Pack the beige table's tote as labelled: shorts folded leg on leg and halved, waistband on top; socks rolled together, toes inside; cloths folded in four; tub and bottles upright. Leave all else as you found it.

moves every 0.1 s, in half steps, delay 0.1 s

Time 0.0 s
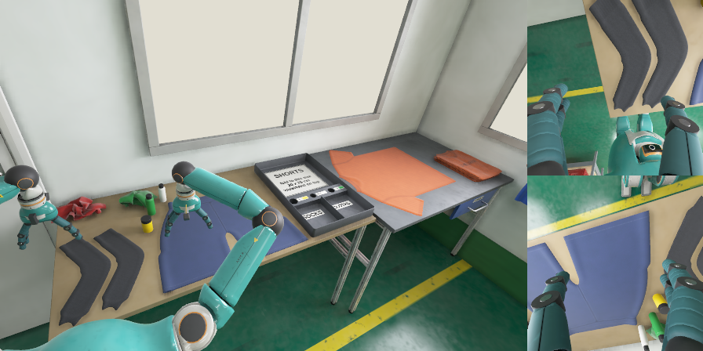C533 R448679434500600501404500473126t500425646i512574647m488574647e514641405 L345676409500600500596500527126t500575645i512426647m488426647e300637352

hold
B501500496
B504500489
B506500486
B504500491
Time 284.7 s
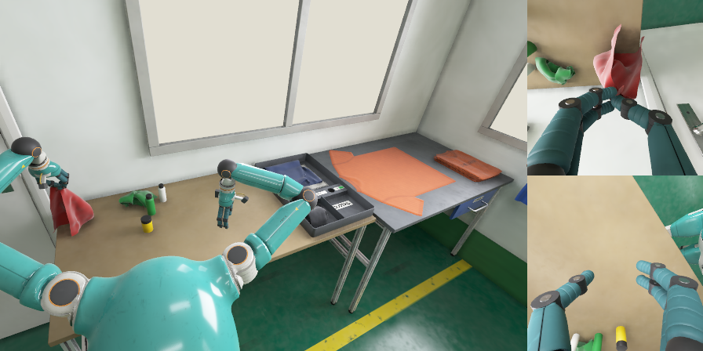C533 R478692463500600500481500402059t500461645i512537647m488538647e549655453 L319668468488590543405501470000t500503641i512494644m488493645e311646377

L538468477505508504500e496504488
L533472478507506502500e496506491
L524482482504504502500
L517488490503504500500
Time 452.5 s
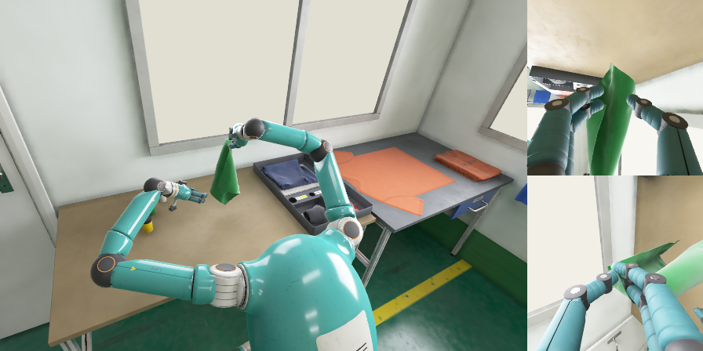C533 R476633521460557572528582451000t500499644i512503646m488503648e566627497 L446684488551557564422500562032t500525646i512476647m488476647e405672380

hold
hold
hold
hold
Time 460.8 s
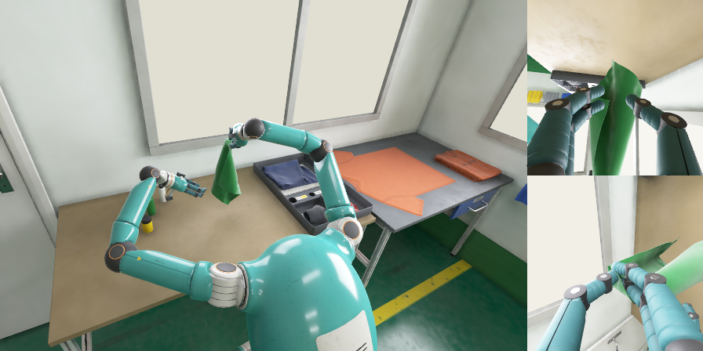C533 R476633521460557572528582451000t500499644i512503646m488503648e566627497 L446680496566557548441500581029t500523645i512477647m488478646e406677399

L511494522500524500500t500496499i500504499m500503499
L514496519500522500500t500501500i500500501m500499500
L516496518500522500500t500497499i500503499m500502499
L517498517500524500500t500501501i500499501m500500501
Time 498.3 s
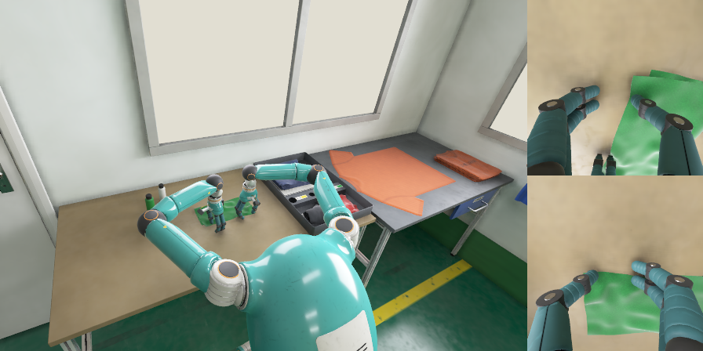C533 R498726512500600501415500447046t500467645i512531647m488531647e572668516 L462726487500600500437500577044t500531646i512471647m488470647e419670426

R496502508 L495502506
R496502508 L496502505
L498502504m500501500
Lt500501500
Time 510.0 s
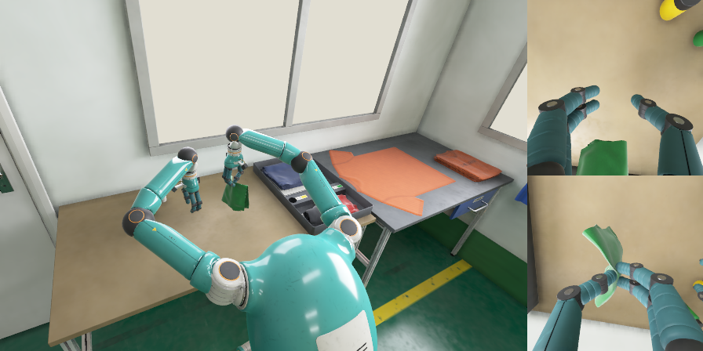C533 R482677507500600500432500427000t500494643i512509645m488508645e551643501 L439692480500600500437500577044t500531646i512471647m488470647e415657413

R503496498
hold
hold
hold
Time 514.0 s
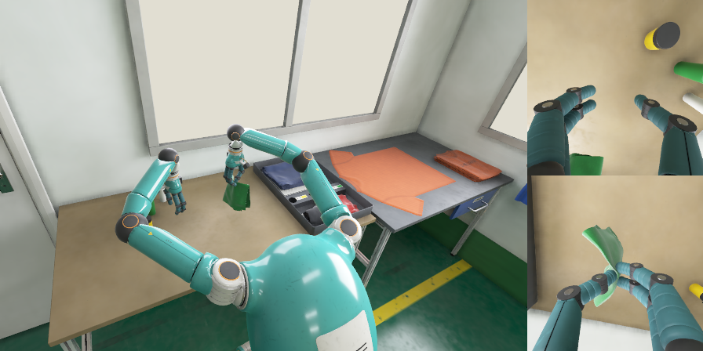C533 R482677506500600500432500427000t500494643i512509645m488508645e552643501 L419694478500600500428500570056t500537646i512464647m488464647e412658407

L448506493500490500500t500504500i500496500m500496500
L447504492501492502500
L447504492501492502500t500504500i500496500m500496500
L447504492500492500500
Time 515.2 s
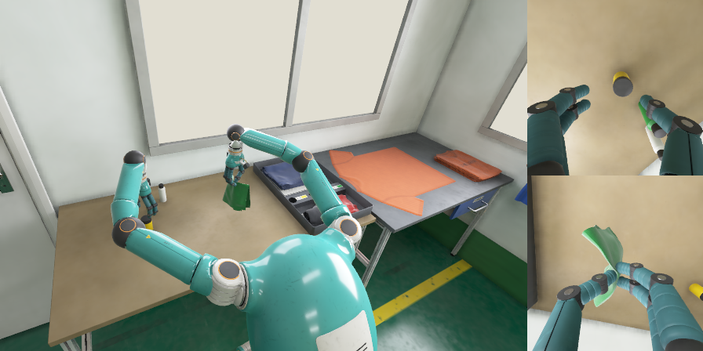C533 R482677506500600500432500427000t500494643i512509645m488508645e552643501 L393696474501600500418501558071t500545646i512456647m488456647e411660405

hold
hold
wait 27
L495506504
L491512509t500499500i500501500m500501500
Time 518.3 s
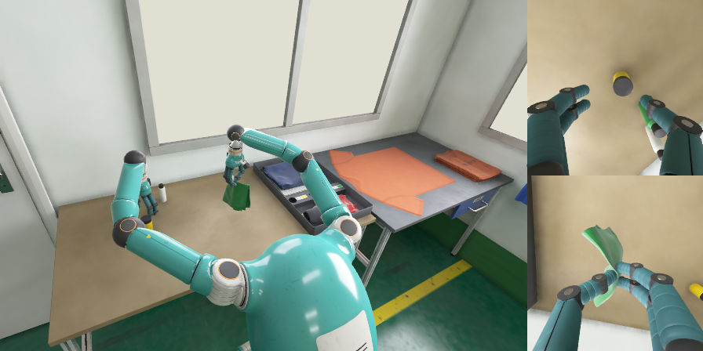C533 R482677506500600500432500427000t500494643i512509645m488508645e552643501 L393696474500600500418500558071t500545646i512456647m488456647e411660405

L489520513
L489528513501502502500
L490532510t500496500i500503500m500503500
L492532506t500498500
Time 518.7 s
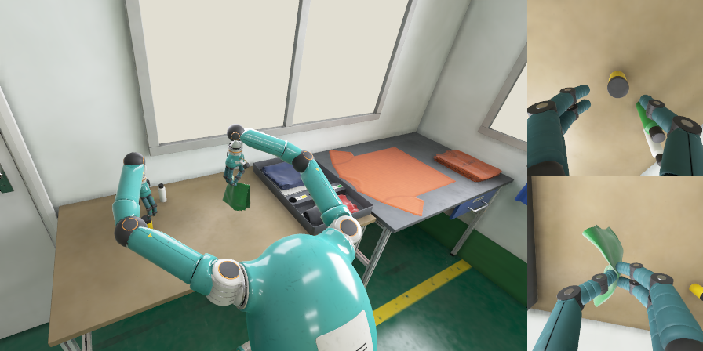C533 R482677506500600500432500427000t500494643i512509645m488508645e552643501 L390702477500600500419500558069t500543646i512457647m488457647e411662407

L495534504t500495500i500504500m500504500
L497536502t500499500i500502500m500502500
L498536501t500496500i500503500m500503500
L500534500t500500499i500501500m500501500
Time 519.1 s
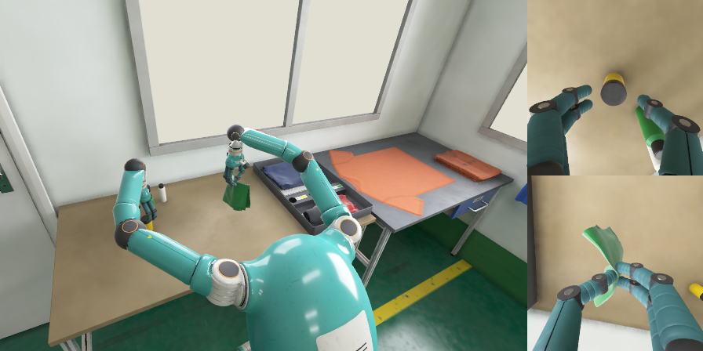C533 R482677506500600500432500427000t500494643i512509645m488508645e552643501 L389709478500600500419500558063t500540646i512460647m488460647e410665407

L500524500t500500499
L500514500t500501500
L500506500
hold
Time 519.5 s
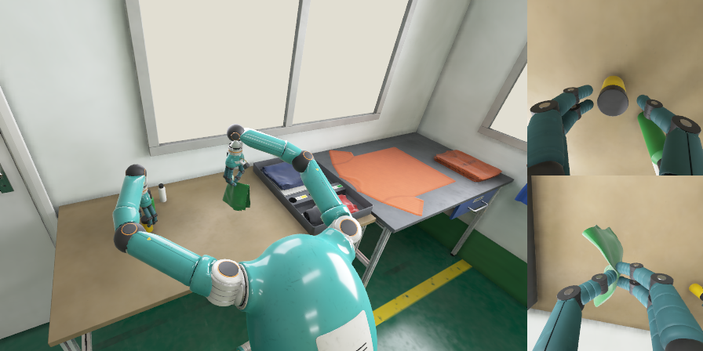C533 R482677506500600500432500427000t500494643i512509645m488508645e552643501 L389714478500600500419500558062t500540645i512461647m488461647e410667406

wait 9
Lt500498500i500501500m500501500
L500502500t500494500i500504500m500504500
Lt500495500i500505500m500505500
Lt500495500i500505500m500505500
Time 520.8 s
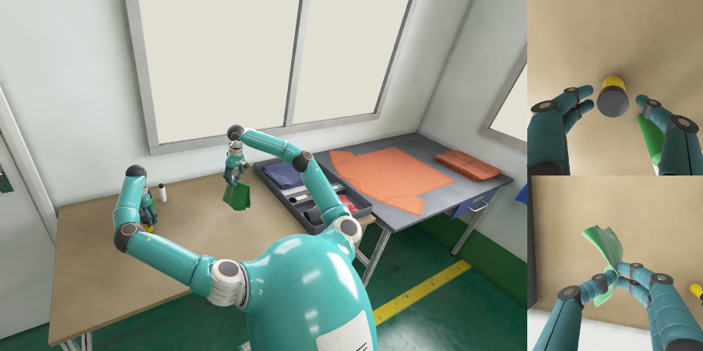C533 R482677506500600500432500427000t500494643i512509645m488508645e552643501 L389714478500600500419500558055t500536645i512464647m488464647e409667406

L500500500498500501500t500496500i500505500m500505500
Li500502500m500502500
L500500500t500492499i500506499m500506499
Lt500495500i500505500m500505500
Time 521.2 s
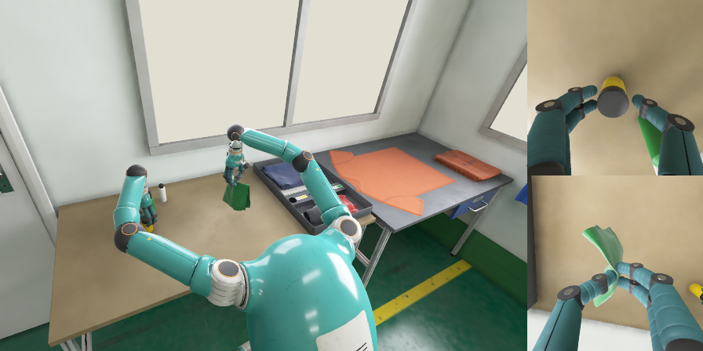C533 R482677506500600500432500427000t500494643i512509645m488508645e552643501 L389714478499600500419500558047t500532645i512468647m488468647e410667406

Lt500495500i500505500m500505500
Lt500497500i500504500m500504500
Lt500499500i500501500m500501500
Lt500494498i500504499m500505499
Lt500490497i500507498m500508498
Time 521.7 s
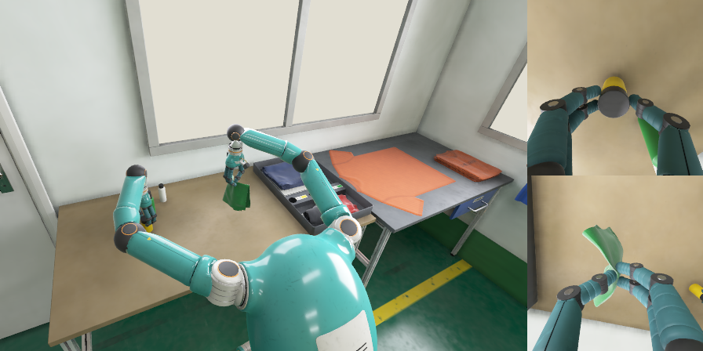C533 R482677506500600500432500427000t500494643i512509645m488508645e552643501 L389714477499600500419500558037t500527645i512473646m488472647e410667406

Lt500492498i500505499m500506499
Lt500492498i500506499m500507498
Lt500491498i500506499m500508498
Lt500490498i500508499m500509498
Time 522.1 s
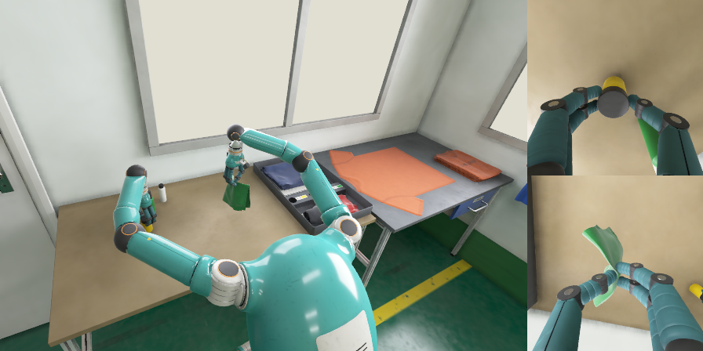C533 R482677506500600500432500427000t500494643i512509645m488508645e552643501 L389714477499600500419500558035t500525645i512474646m488473646e410667406

Lm500509498
Lt500489497i500508498m500510498
hold
hold
hold
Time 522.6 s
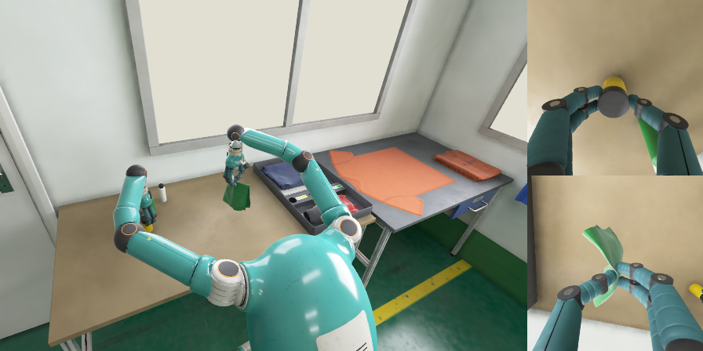C533 R482677506500600500432500427000t500494643i512509645m488508645e552643501 L389714478499600500419500558034t500525645i512475646m488473646e410667406

hold
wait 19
R509496496500494500500 L500486500e503486500
R519494491500490500500 L500472500
R528490487500486500500e529490509 L502454499502500499500
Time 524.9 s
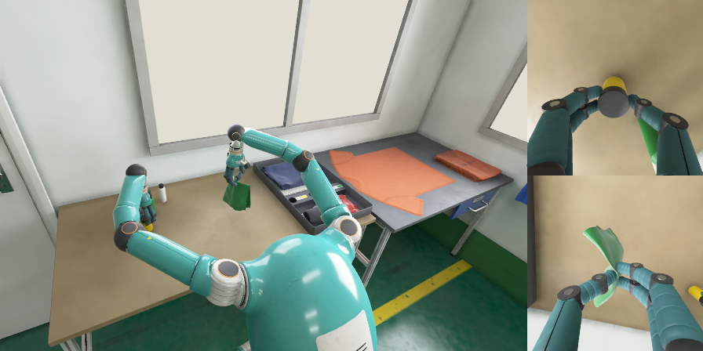C533 R484676505500600500435500424000t500494643i512509645m488508645e554643502 L389711477499600500419500558034t500525645i512475646m488473646e410665407

R535488484500480500500e538480507 L504444499
R539486482500478500500e540482508 L514442502499502498500
R539486482500478500500e539490509 L528448504499508498500
R540486483500478500500 L540460510500510500500
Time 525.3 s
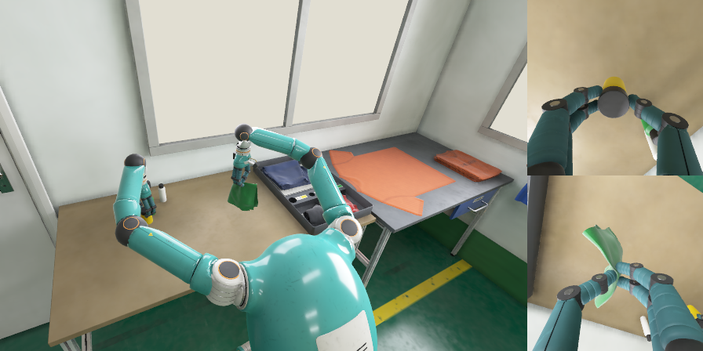C533 R492674502500600500448500415000t500494643i512509645m488508645e562639504 L393699478501600500420501561034t500525645i512475646m488473646e412660408

R540486483500478500500 L549472513500508500500
R540490483500480500500 L556478516500508500500
R541490485499480498500 L556482516500508500500
R541490485499478498500 L559486516500508500500
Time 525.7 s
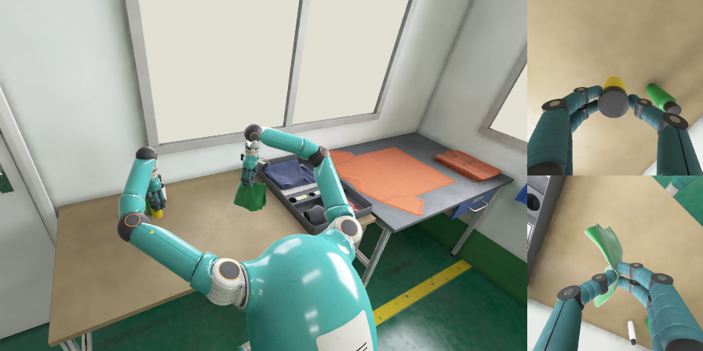C533 R501671498500600500462500407000t500494643i512509645m488508645e570639506 L404694481500600500424500566034t500525645i512475646m488473646e413658410

R541492485500478500500 L559488516499508498500
R542494487500478500500e538494504 L559490516499506498500
R543496488499478498500e543488501 L559492516500506500500
R542496487500478500500e543486498 L559494516500508500500
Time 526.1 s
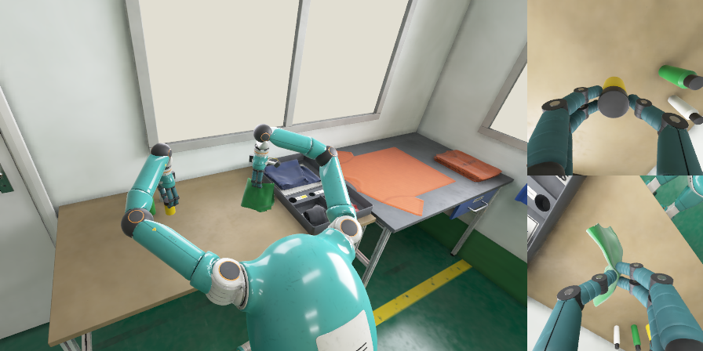C533 R511669494500600500481500402000t500494643i512509645m488508645e578638507 L419691485500600500429500570034t500525645i512475646m488473646e415657413

R542498487500478500500e542494499 L560494518502508499500e512478516
R543498488499478498500e537502503 L560496518500508497500e516478515
R543498488499478498500e535504504 L559496516499508498500
R542500489500478500500 L559498516500508500500
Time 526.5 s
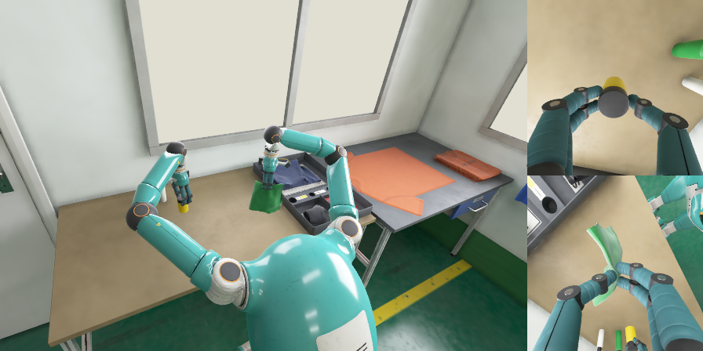C533 R521669491500600501498501400000t500494643i512509645m488508645e587637507 L433690488501600500433501574034t500525645i512475646m488473646e418653418

R543500491500478500500 L559498516500508500500
R543498491499478498500 L559498516500508500500
R543498491499478498500 L559496516502508499500
R543500491500478500500 L559498516502508499500
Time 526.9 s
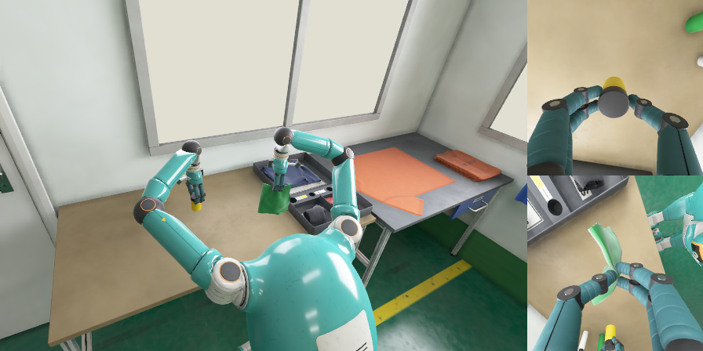C533 R529669489500600500513500401000t500494643i512509645m488508645e595639508 L444690491501600500437500578034t500525645i512475646m488473646e422652423

R544498493500478500500 L559498516500506500500
R545498494499478498500 L560498518500506500500
R544500493499478498500 L559498516500508500500
R542500494500478500500e541504492 L559498516499508498500
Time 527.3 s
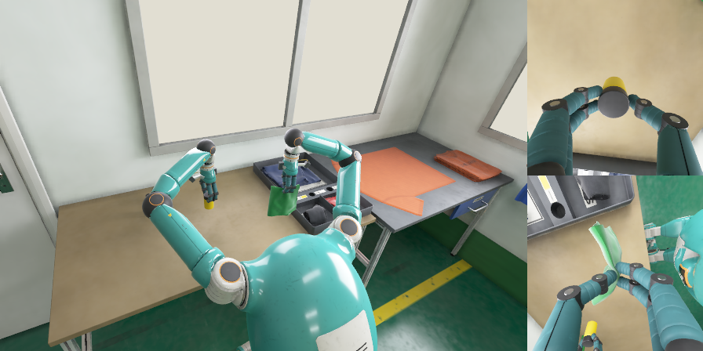C533 R539669488500600500530500404000t500494643i512509645m488508645e604641508 L457690495500600500442500581034t500525645i512475646m488473646e427652430

R544500495500478500500 L559498516499508498500
R544498495500480500500 L559500516500508500500
R542498494499480498500 L557500517502506499500
R532500496499484498500 L544500513502504499500
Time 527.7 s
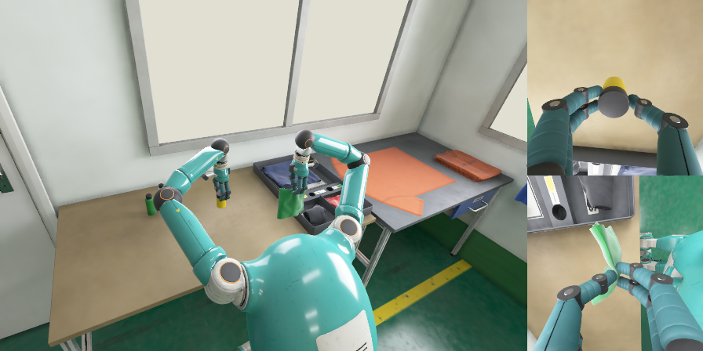C533 R549669486500600500545500411000t500494643i512509645m488508645e613643506 L471690498501600500446501584034t500525645i512475646m488473646e433651436

R519500499500490500500 L528500507500504500500
R507500500
hold
R500500500
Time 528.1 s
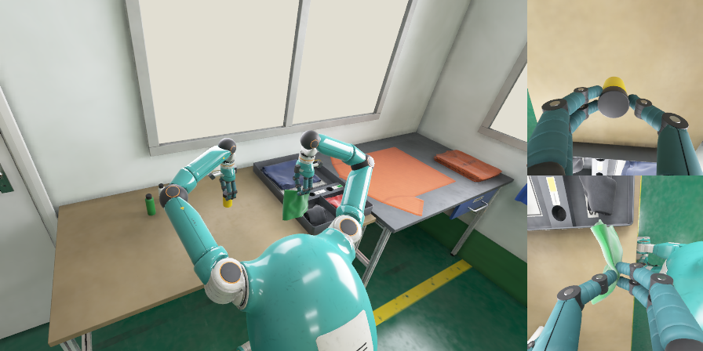C533 R551669486500600500549500413000t500494643i512509645m488508645e615643505 L474690499501600500448501585034t500525645i512475646m488473646e436651438

L500500500
hold
hold
hold
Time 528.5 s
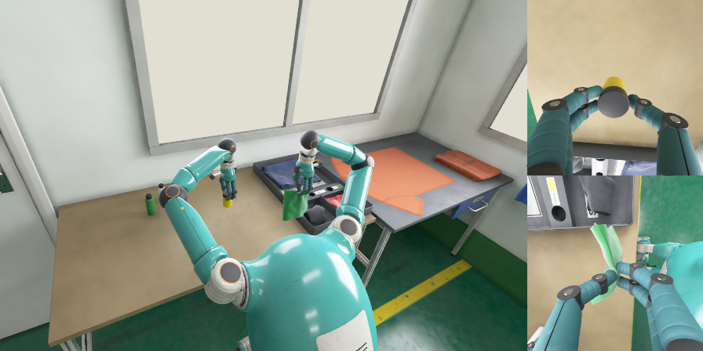C533 R551669486500600500549500413000t500494643i512509645m488508645e615643505 L474690499501600500448501585034t500525645i512475646m488473646e436651438

hold
hold
B500497500
B500493500
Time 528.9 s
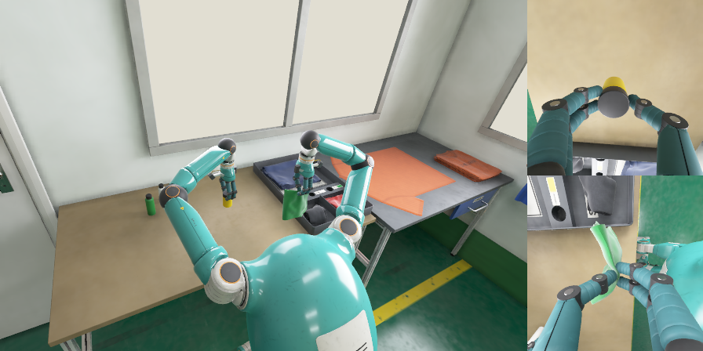C533 R551669486500600500549500413000t500494643i512509645m488508645e615643505 L474690499501600500448501585034t500525645i512475646m488473646e436651438

B499490500
B499486500
B499483500
B499480500
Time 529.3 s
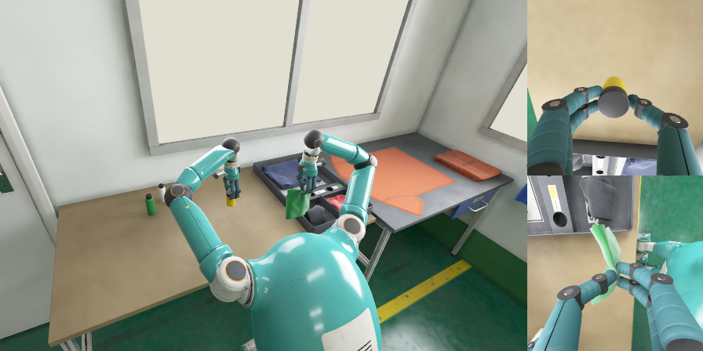C533 R557669489500600501549500413000t500494643i512509645m488508645e621643508 L480690502501600500448501585034t500525645i512475646m488473646e441651441

B499477500
B499474500
B499472500
B499470500
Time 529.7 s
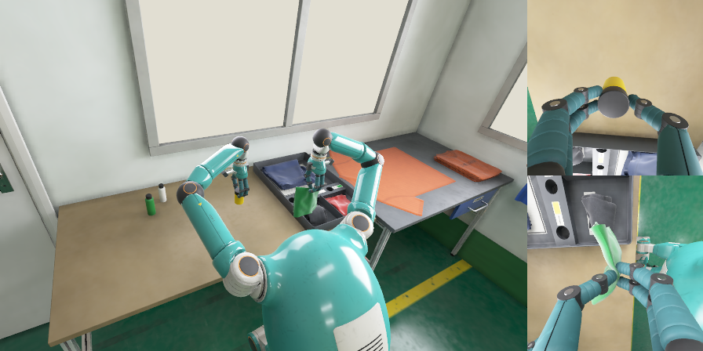C533 R568669495500600500549500413000t500494643i512509645m488508645e631643513 L491690508501600500448501585034t500525645i512475646m488473646e451651446

B499468500
B498466500
B498464500
B498463500
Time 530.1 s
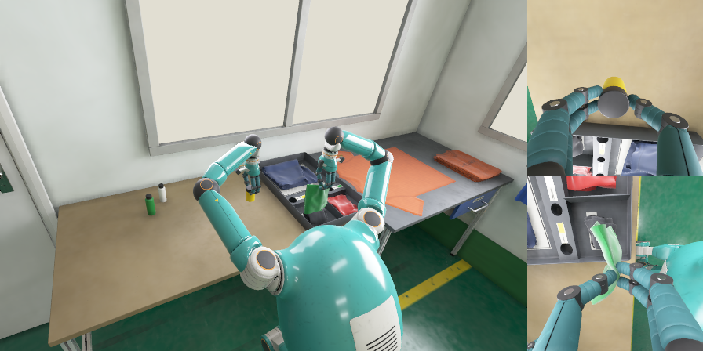C533 R580669500500600500549500413000t500494643i512509645m488508645e644643520 L503690514501600500448501585034t500525645i512475646m488473646e465651453

B498462500
B498462500
B499462500
B499463500
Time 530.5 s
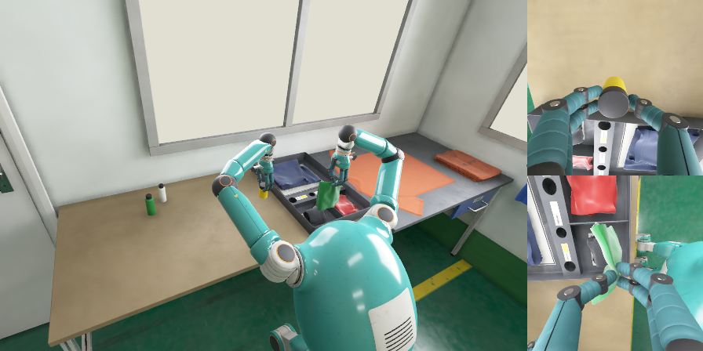C533 R596669508500600500549500413000t500494643i512509645m488508645e659643527 L519689521501600500448501585034t500525645i512475646m488473646e480651460

B498463500
B498463500
B498464500
B498467500
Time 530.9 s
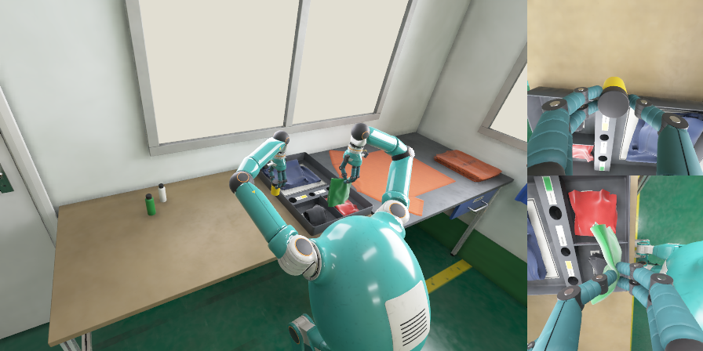C533 R610669515500600500549500413000t500494643i512509645m488508645e674643535 L533689529501600500448501585034t500525645i512475646m488473646e495651468

B499468500
B499470500
B499473500
B499475500
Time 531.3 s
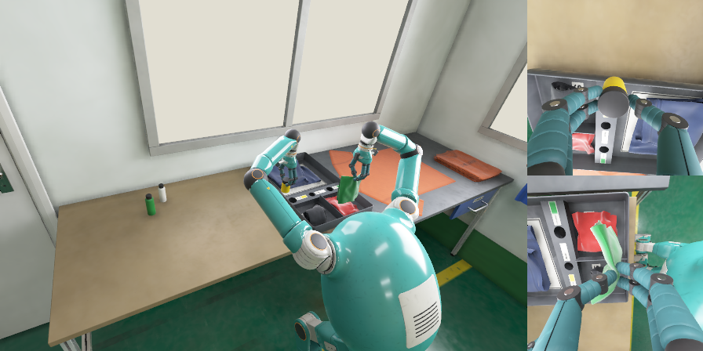C533 R623669522500600500548500413000t500494643i512509645m488508645e686643541 L546690535501600500448501585034t500525645i512475646m488473646e506651474

B499478500
B499481500
B499484500
B499487500
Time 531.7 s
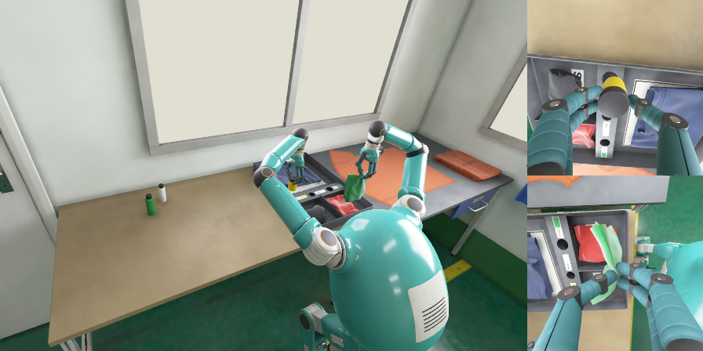C533 R631669526500600500549500413000t500494643i512509645m488508645e694643544 L554690539501600500448501585034t500525645i512475646m488473646e514651478

B499491500
B500495500
hold
hold
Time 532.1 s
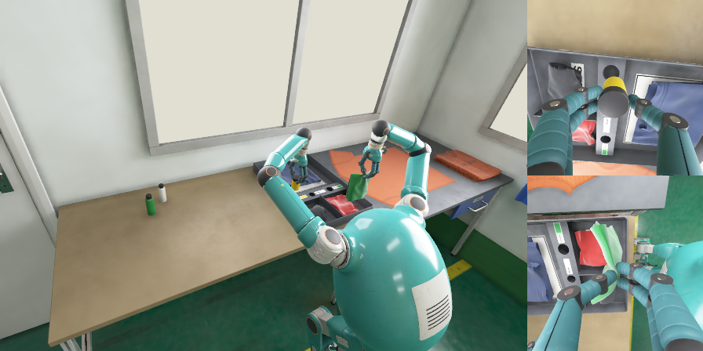C533 R632669527500600500549500413000t500494643i512509645m488508645e696643546 L555690540501600500448501585034t500525645i512475646m488473646e517651479

hold
hold
hold
hold
